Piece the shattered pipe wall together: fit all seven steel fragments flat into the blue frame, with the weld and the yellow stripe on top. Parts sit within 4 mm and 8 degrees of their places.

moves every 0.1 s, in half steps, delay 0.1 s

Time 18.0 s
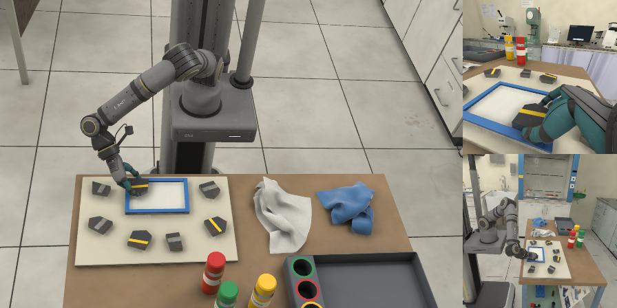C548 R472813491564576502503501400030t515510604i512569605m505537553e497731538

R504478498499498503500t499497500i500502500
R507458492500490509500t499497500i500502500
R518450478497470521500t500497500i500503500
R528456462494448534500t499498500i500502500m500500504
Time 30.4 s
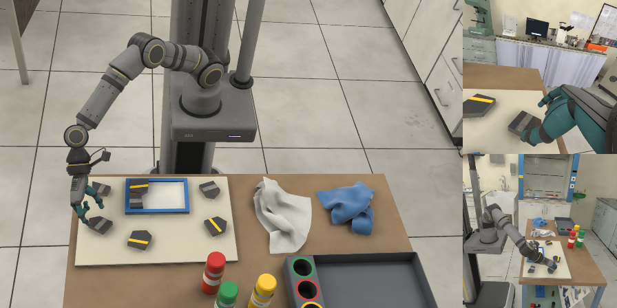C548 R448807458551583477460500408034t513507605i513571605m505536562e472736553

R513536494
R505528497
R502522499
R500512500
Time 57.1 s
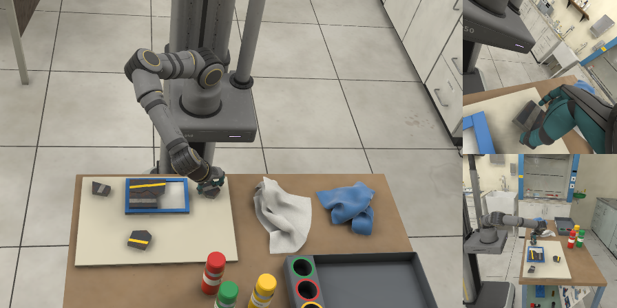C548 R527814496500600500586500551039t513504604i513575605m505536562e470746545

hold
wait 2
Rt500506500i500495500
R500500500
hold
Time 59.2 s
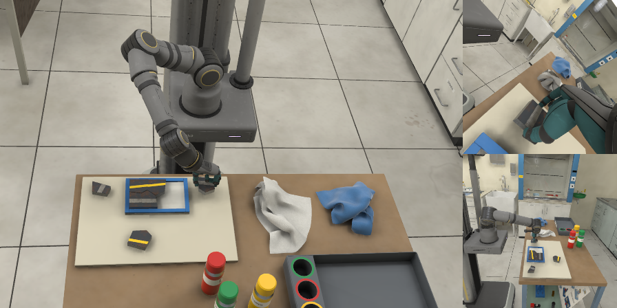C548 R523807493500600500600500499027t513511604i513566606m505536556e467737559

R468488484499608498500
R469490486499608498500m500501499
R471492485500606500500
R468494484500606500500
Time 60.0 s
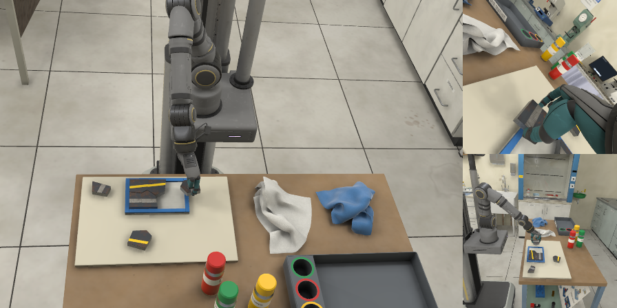C548 R512804489500600500529500404027t513512604i513566606m505537553e497710575

R488496493500546500500
R488496493500544500500
R488494493500544500500
R488496493500544500500
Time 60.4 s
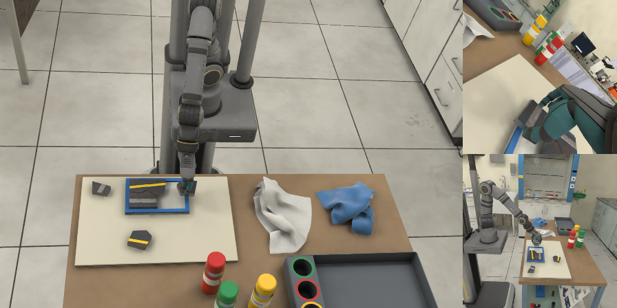C548 R509804487501600500494500400027t513512604i513566606m505537553e510708574

R486496494498544501500
R485496492498548501500
R479498488500566500500
R473498486500588500500
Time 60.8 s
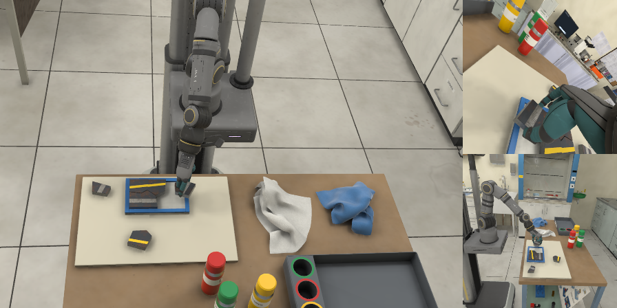C548 R507804486501600500466500406027t513512604i513566606m505537553e513708573

R472500483500600500500
R472502484501600502500
R474504488501590502500
R478506491500576500500
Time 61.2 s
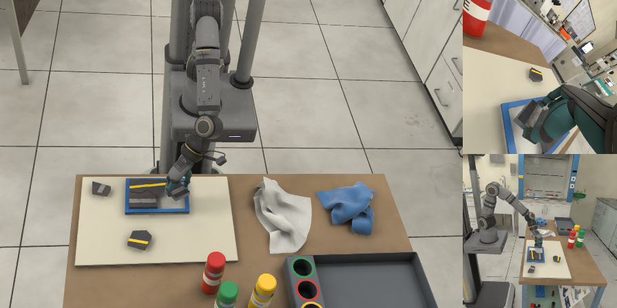C548 R502804483501600499420500440027t513512604i513566606m505537553e511710564

R483508493500556500500
R488508494500540500500
R495506498500522500500
R497502499500510500500
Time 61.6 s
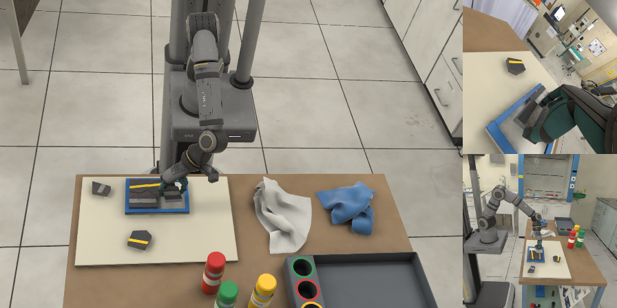C548 R498805482500600499403500477027t513512604i513566606m505537553e509715554

hold
hold
R500502500
R500506500499498498500
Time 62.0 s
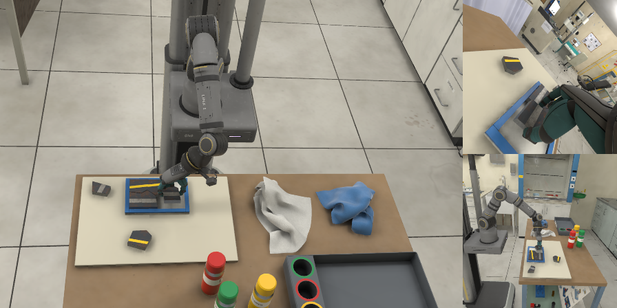C548 R498806481500600499402500481027t513512604i513566606m505537553e509715553

R500514500
R500520500
R500524500
R499522498
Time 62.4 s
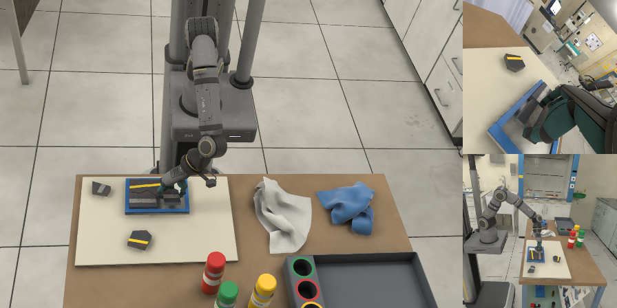C548 R498809481501600499402501481027t513512604i513566606m505537553e509716552

R498514496
R499506494
hold
hold
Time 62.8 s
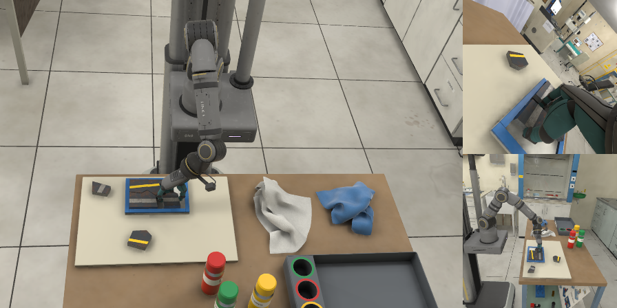C548 R498812481501600499402501481027t513512604i513566606m505537553e509717550

hold
R498500501497500499500t500511499i501489499m500500499
R498500501496500500500t500504500i500496500m500500499
R498498501497500499500t500499500i500501500m500500501
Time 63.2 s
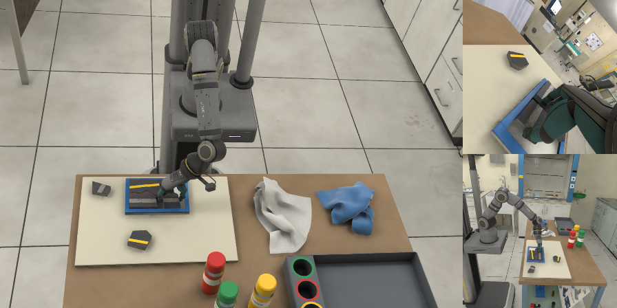C548 R498812481501600498402501481027t513512604i513566606m505537553e509717550

R500498500499500503500t500499500i500501500m500500501
R502496499500500513500t500498500i500502500e500504491
R502494499497500526500t500498500i500502500
R503492496496500533500t500496500i500504500
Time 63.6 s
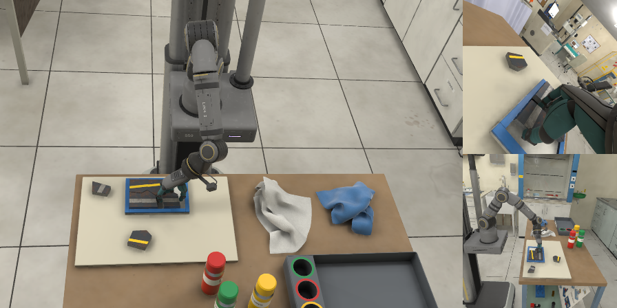C548 R498812481496600497402495481031t513509605i512568606m505537554e509717550

R501494497495500531500
R496496497496500520500
R490498498t501500500m500499503
R484500499499500503500t500501500m500499505
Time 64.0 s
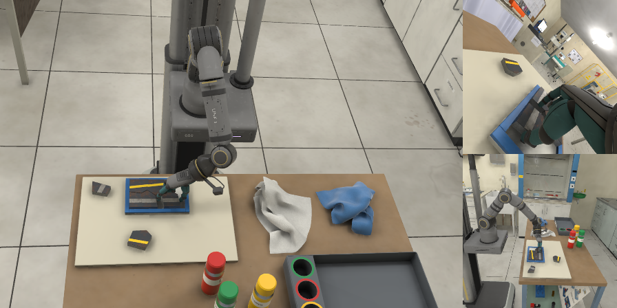C548 R497811480480598494404479481037t513505604i512572606m505537554e512719547

R479500499
R480500496t500502500
R483498497
R488500497t500502500
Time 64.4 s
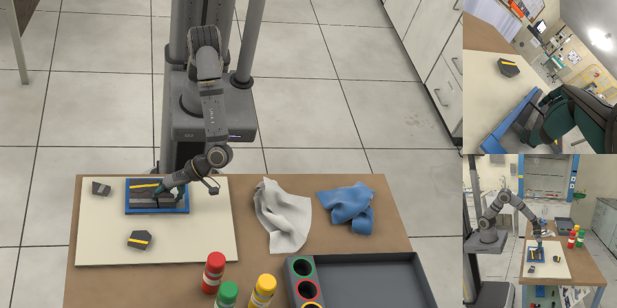C548 R494811480479598494404478481036t513506604i512572606m505536559e511719547

R490500498
hold
hold
Rt499503500
hold
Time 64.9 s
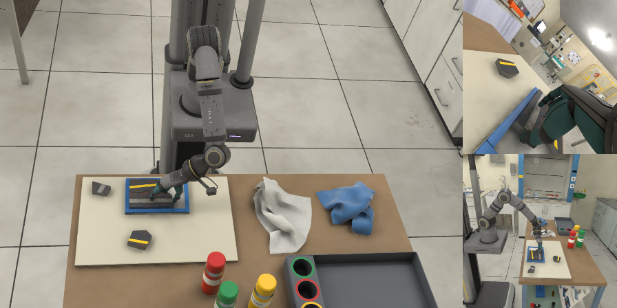C548 R493811480479598494404478481036t513506604i512572606m505536559e511719547

Rt500503500
R498498501t500499500i500504500m500500501
R499480498502498499500t500498500i500505499m500500502
R497458493504492498500t500497500m500500503
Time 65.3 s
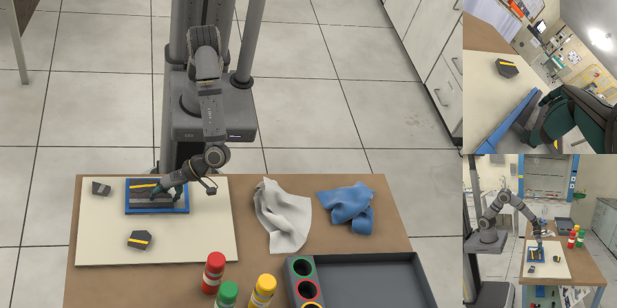C548 R493811480479598494404478481036t512506604i512573606m505536559e511719547

R489446468512468497500t500497500i500502500
R478448442522436496500
R473460420529412495500m500500501
R471472412530400497500
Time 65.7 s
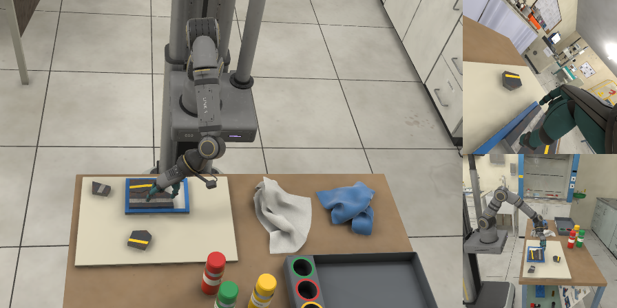C548 R490802473482598499412483455042t512502604i512577605m505536562e510716551

R470484410525398497500
R469494413521398497500e432528484
R473498422514408498500e422536482
R477504433508422498500
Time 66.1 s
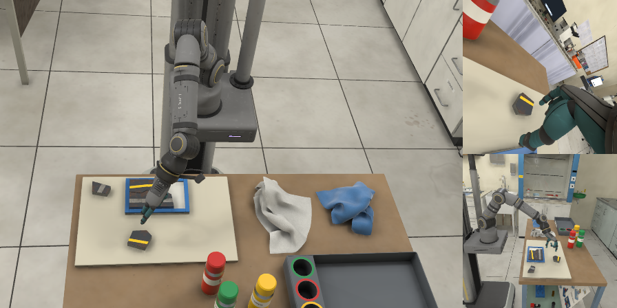C548 R485799457483598505458497409042t512502604i512577606m505536562e501718551

R482508449504440498500
R487512464501458497500
R492510479499476498500
R496506491499488498500
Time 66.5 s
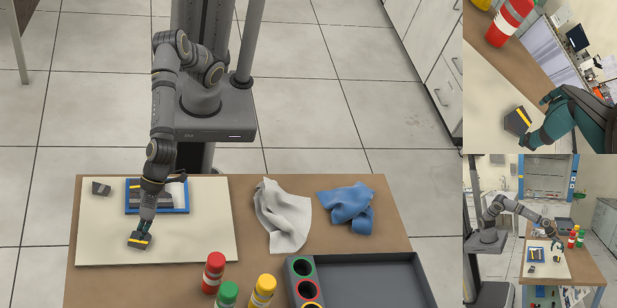C548 R482800448482598502493500400042t512502604i512577606m505536562e489726547

R499502498
hold
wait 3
R502500499
hold
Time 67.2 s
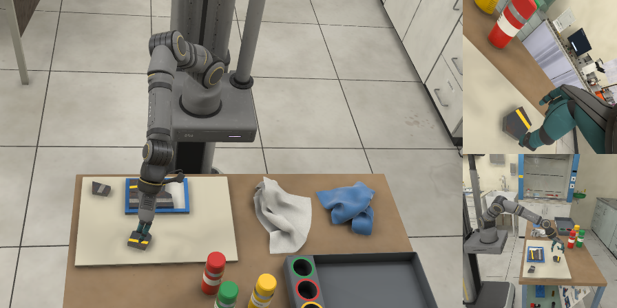C548 R482801447483599501496500400042t512502604i512577606m505536562e487727547

hold
R500500500
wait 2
R494516501
R489532501
